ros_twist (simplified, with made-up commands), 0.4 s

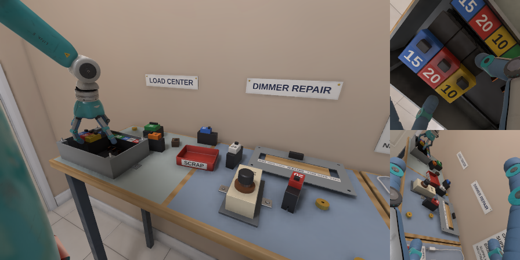R 402 -236 1166, 3 100 -7, 100 -3 5, 126, tips 0 -73 123, 72 0 123, 0 72 123, -72 0 123. L 230 682 923, -6 14 -99, 93 38 -1, 63, tips 0 38 123, 97 0 107, 0 -38 123, -98 0 107. Base. Head 48 22. Camera 138 69 1152, 62 69 -37, 74 -67 0

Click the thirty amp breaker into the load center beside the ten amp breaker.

right_twist: {linear: {x: 0.000, y: 0.000, z: 0.000}, angular: {x: 0.00, y: 0.00, z: 0.00}}
right_gripper: {position: 0.126}
right_thumb: {thumb_x: 0.000, thumb_y: 0.000, thumb_z: 0.000}
right_index: {index_x: 0.000, index_y: 0.000, index_z: 0.000}
right_middle: {middle_x: 0.000, middle_y: 0.000, middle_z: 0.000}
right_ring: {ring_x: 0.000, ring_y: 0.000, ring_z: 0.000}
left_twist: {linear: {x: 0.062, y: -0.010, z: 0.081}, angular: {x: 0.06, y: 0.03, z: 0.03}}
left_gripper: {position: 0.062}
left_thumb: {thumb_x: 0.000, thumb_y: 0.000, thumb_z: 0.000}
left_index: {index_x: 0.000, index_y: 0.000, index_z: 0.000}
left_middle: {middle_x: 0.000, middle_y: 0.000, middle_z: 0.000}
left_ring: {ring_x: 0.000, ring_y: 0.000, ring_z: 0.000}
cmd_vel: {linear: {x: 0.000, y: 0.000}, angular: {z: 0.000}}
head: {pan: 0.00, tilt: 0.00}
